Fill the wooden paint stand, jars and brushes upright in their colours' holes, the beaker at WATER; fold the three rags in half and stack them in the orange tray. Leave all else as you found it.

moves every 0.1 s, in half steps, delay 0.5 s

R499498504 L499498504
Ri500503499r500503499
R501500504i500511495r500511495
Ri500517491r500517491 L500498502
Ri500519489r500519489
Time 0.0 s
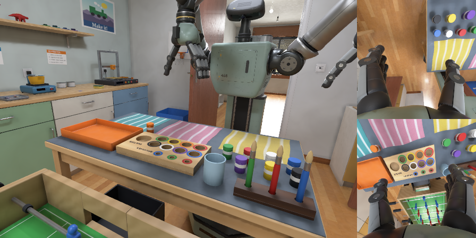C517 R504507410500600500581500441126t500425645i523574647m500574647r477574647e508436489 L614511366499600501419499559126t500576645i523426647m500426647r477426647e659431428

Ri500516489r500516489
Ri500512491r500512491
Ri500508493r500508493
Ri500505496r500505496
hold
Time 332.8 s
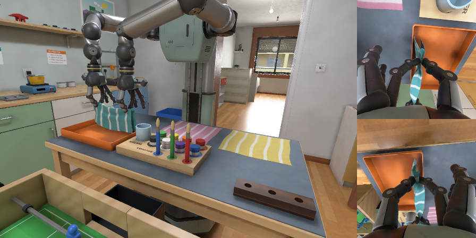C517 R403549470500600500545500589001t500490646i523577645m500508648r477587641e382448535 L444550452500600500455500411000t500519644i523422645m500502644r477423645e509447431

hold
R502498500
R500500498 L502500500
R499502496 L499504496
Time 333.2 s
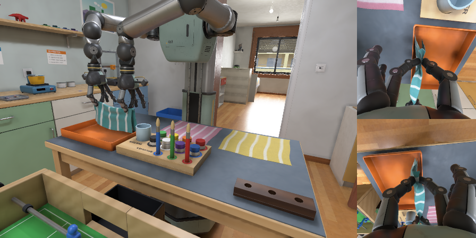C517 R403548470500600500545500589001t500490646i523577645m500508648r477587641e382447535 L445550452500600500455500411000t500519644i523422645m500502644r477423645e509447431

R499504494 L499506494
R498506492 L498506492
R498508490 L498506492
R496508489 L498508490
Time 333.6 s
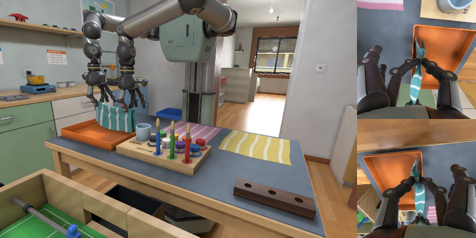C517 R403548470500600500545500589001t500490646i523577645m500508648r477587641e382447535 L445550452500600500455500411000t500519644i523422645m500502644r477423645e509447431

R495508487 L498510488
R495508487 L495510487
R495508487500500502500 L495508487
R495508487 L495508487502500500500
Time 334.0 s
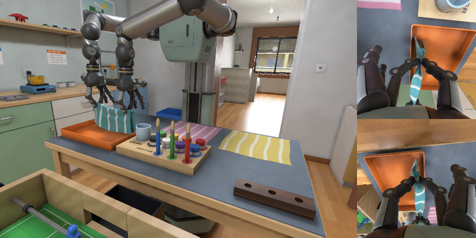C517 R402549468500600500545500589001t500490646i523577645m500508648r477587641e383448534 L444551450500600500455500411000t500519644i523422645m500502644r477423645e509448431

R495508487502500500500 L495508487
R493510485 L495508487
R495510485502500500500 L495508487502500500500
R495508487 L497508486
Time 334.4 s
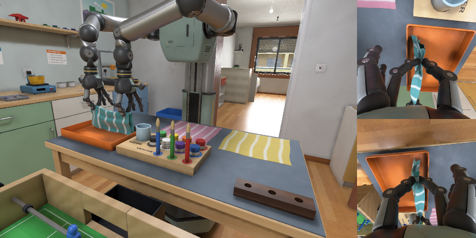C517 R401552465500600500545500589001t500490646i523577645m500508648r477587641e384449531 L442553448500600500455500411000t500519644i523422645m500502644r477423645e508449431

R495508487 L497508486
R493510487502500500500 L496508489502500500500
R493510487 L496510489
R495510487502500500500 L495510487502500498500
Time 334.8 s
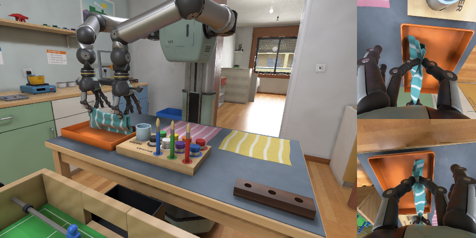C517 R399554462501600501545499589001t500490646i523577645m500508648r477587641e386451528 L441556445500600501455501411000t500519644i523422645m500502644r477423645e507451432

R496510489502500500500 L495508487
R496510489 L495508487502500500500
R496510489502500500500 L497510486502500500500
R495510487 L498510488502500500500
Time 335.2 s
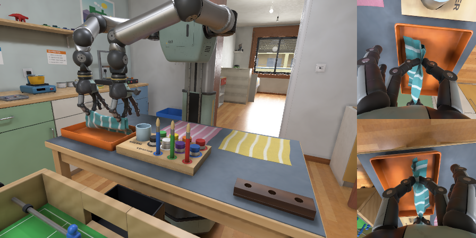C517 R397556458501600503545497589001t500490646i523577645m500508648r477587641e389453524 L439558442501600503455503411000t500519644i523422645m500502644r477423645e506452433

R495512487502500500500 L496510489502500500500
R496512489504500499500 L496510489502500500500
R496512491 L496510489502500500500
R496512489502500498500 L496510489502500500500
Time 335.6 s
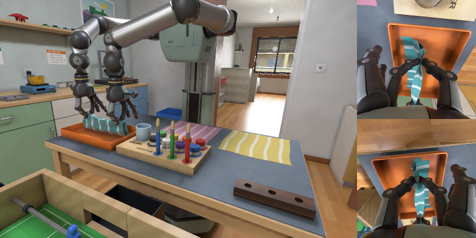C517 R396559456502600504545495589001t500490646i523577645m500508648r477587641e391454521 L438560438502600504455505411000t500519644i523422645m500502644r477423645e503454434

R494512491 L496510489502500500500
R496512491502500500500 L496512491502500500500
R496514491 L498512490502500498500
R498514490502500500500 L498512490
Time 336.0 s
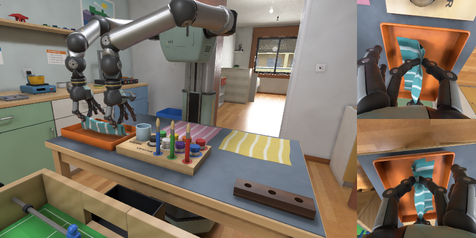C517 R395562452503600507545493589001t500490646i523577645m500508648r477587641e396457516 L436563436503600506455507411000t500519644i523422645m500502644r477423645e501456436

R496514493502500500500 L498512490502500500500
R496514493 L498512490
R496512491502500500500 L498512490502500500500
R497512495 L498512492
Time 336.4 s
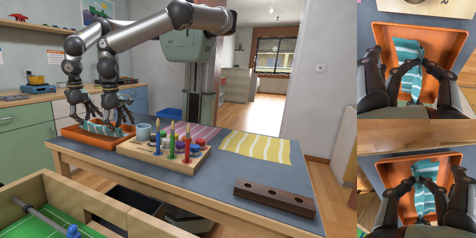C517 R393565450504600508545491589001t500490646i523577645m500508648r477587641e400460512 L435566433504600508455509411000t500519644i523422645m500502644r477423645e499459438

R499512494 L498510492
R499510496 L499506496500500500500
R500506500502500502500 L502504498
R500502502 L502504498
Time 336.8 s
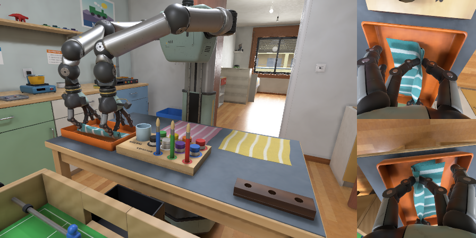C517 R392569447505599509545490589001t500490646i523577645m500508648r477587641e406464507 L434569431505599510455511411000t500519644i523422645m500502644r477423645e496462441

R502500502500500500500 L502502500500500500500
hold
hold
hold
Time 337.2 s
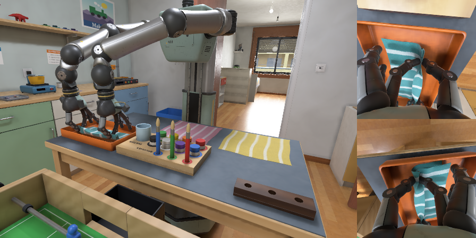C517 R391571445505599510545489589001t500490646i523577645m500508648r477587641e413468503 L433571429505599510455511411000t500519644i523422645m500502644r477423645e493465444

hold
hold
hold
L505496503
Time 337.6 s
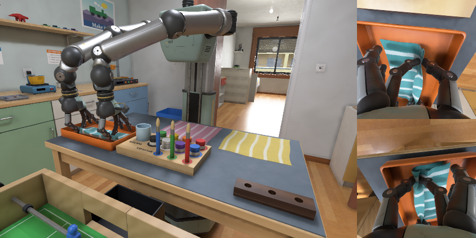C517 R391572445505599511545488589001t500490646i523577645m500508648r477587641e417471501 L433572428505599510455512411000t500519644i523422645m500502644r477423645e492466446

hold
L505498503502500500500
hold
L505498503500500500500
hold
L504498501
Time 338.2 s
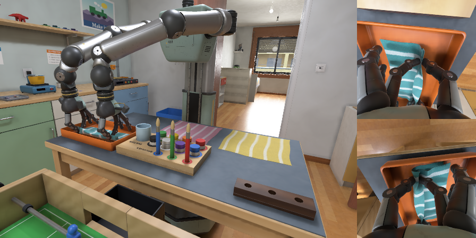C517 R391572445505599511545488589001t500490646i523577645m500508648r477587641e417471501 L433572429505599510455512411000t500519644i523422645m500502644r477423645e492465445

L502498500
R503498505 L502500498
R503500504 L502500498
R503500504 L501500496
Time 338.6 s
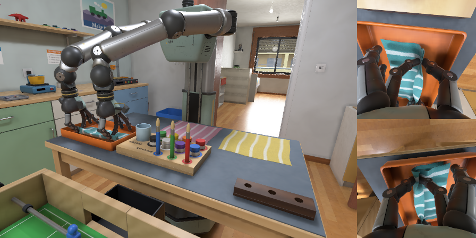C517 R391572445505599511545488589001t500490646i523577645m500508648r477587641e417471501 L433572429505599511455512412000t500519644i523422645m500502644r477423645e492466446

R503500504 L499500496
L500502498
R503500505
hold
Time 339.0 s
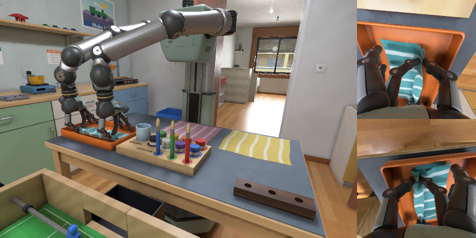C517 R390572445505599511545488589001t500490646i523577645m500508648r477587641e418471501 L432572428505599511455512412000t500519644i523422645m500502644r477423645e492466446

hold
L504498501
Rt500515492i500504498m500477488r500504497 Lt500489496i500496499m500514491r500496498
Rt500504496i500515492m500492494 Lt500494499i500488494m500498498r500487493
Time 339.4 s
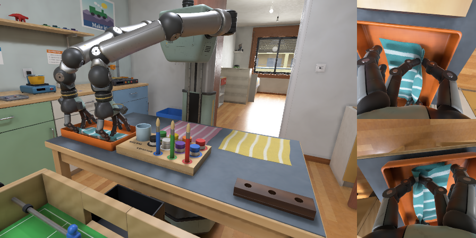C517 R390572444505599511545488589001t500490646i523577645m500508648r477587641e419472500 L432572427505599511455512411000t500519644i523422645m500502644r477423645e490467449

Rt500493498i500523486m500506498r500511492 Lt500499501i500480488m500484502r500479488
Rt500491499i500518489m500510499 Lt500501501i500483488m500481502r500485491
Rt500490500i500512491m500511500 Li500488491m500483502r500487490
Rt500494501m500507501 Lt500502501i500493494m500491501r500495496
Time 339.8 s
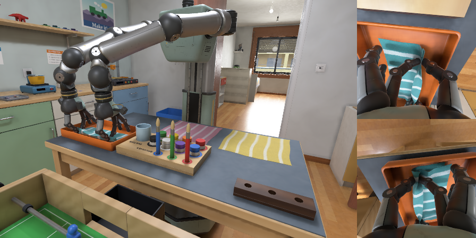C517 R390572444505599511545488589001t500490646i523577645m500508648r477587641e420473500 L432573426505599511455512411000t500519644i523422645m500502644r477423645e490468449

Rt500498500r500504496 Lm500497501r500496497
Rm500500501r500504496 Lr500496496
Lr500497497
Rm500499500r500502498 Lr500496497
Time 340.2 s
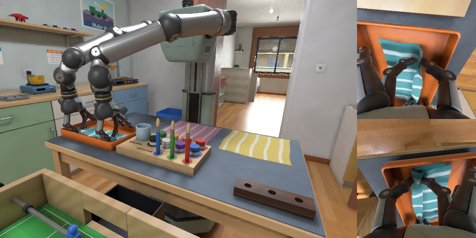C517 R390573444505599511545488589013t500484644i523599632m500514646r477595636e420473500 L432573426505599511455512412014t500518644i523403634m500487646r477403634e490468449

Lr500497498
Rr500503497 Lr500497497
Lr500499499
Rr500505496
Lr500497498
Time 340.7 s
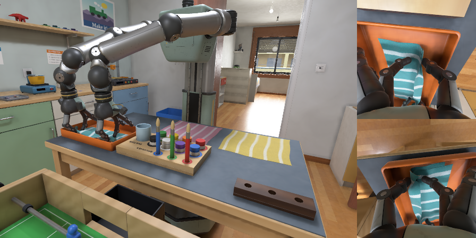C517 R390573444505599511545488589020t500480645i523601630m500518647r477597634e420473500 L432573426505599511455512411021t500520645i523398629m500481647r477401632e490468449

Rr500504497
Rr500504496 Lr500499499
Rr500504497 L505498505
hold
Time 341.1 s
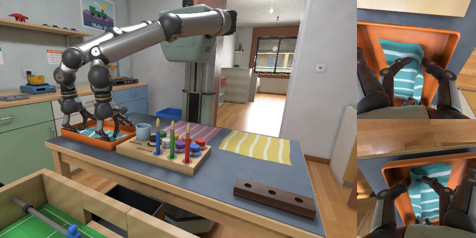C517 R390573444505599511545488589020t500480645i523602630m500518647r477595636e420473500 L432573426505599511455512411021t500520645i523398629m500482647r477399631e490468449

hold
hold
R503496505
R503494504 L504496501
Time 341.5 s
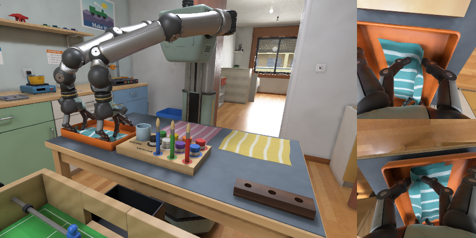C517 R390573444505599511545488589020t500480645i523602630m500518647r477599632e420473500 L432573426505599511455512411021t500520645i523398629m500482647r477397629e490468449

R502492502 L504494497
R502490500498500500500 L501492496498500500500
R500488500 L499490494
R500484498496500503500 L498486492498500500500
R500480498495500503500 L500482492496500503500
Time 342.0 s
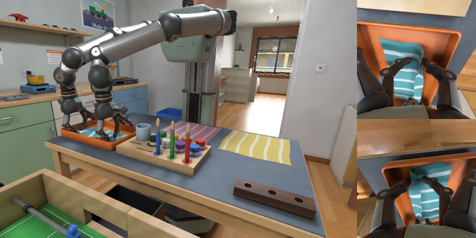C517 R390573444505599511545488589020t500480645i523602630m500518647r477602629e420473500 L432573427505599511455512411021t500520645i523398629m500482647r477397629e490468449

R500476498495500503500 L500478490495500503500
R500476502495500503500 L502476491495500503500
R502472502495500503500 L501474496495500503500
R503470504494500501500 L502472498495500503500
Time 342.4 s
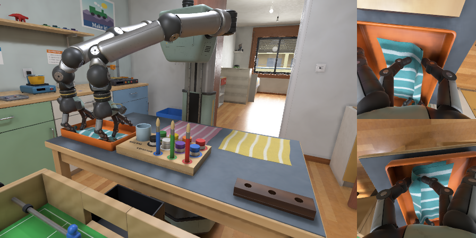C517 R390571443505599510545489589020t500480645i523602630m500518647r477602629e421473499 L431572425505599510455511411021t500520645i523398629m500482647r477397629e489468450

R505470505496500501500 L502472502495500503500
R504470507496500501500e477488515 L504470501
R506470507496500501500 L505470505496500501500
R506472509496500503500 L505472505496500501500
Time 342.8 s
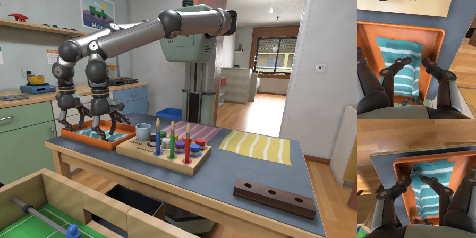C517 R389568441503600506545493589020t500480645i523602630m500518647r477602629e415468501 L430568422503600507455508411021t500520645i523398629m500482647r477397629e490464448

R506474507 L505474505
R506478507498500500500 L505476503498500502500
R505480505498500500500 L505480503
R503484505 L505484503498500500500
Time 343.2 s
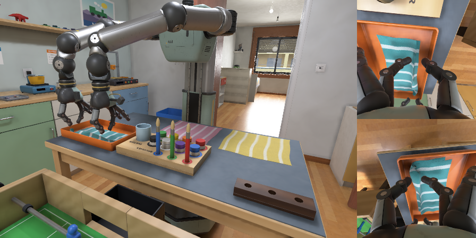C517 R389562441502600503545497589020t500480645i523602630m500518647r477602629e407462506 L429562422501600504455504411021t500520645i523398629m500482647r477397629e493459443

R503488505 L505486503498500500500
R503492504498500500500 L505490503
R503494504
L503496504
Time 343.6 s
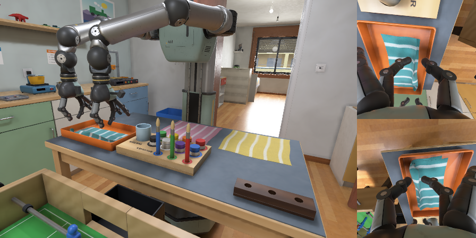C517 R389557442500600501545499589020t500480645i523602630m500518647r477602629e401459510 L429557422501600501455501411021t500520645i523398629m500482647r477397629e496455441

hold
hold
hold
hold
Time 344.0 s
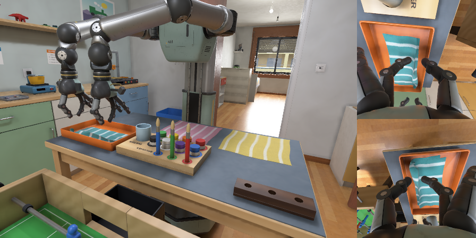C517 R389554442500600500545500589020t500480645i523602630m500518647r477602629e400457512 L430554422500600500455500411021t500520645i523398629m500482647r477397629e497453439

hold
R505496503 L502500502
R505496505
hold
L502498502
hold
Rt500501501m500498500 Lt500498500m500503500
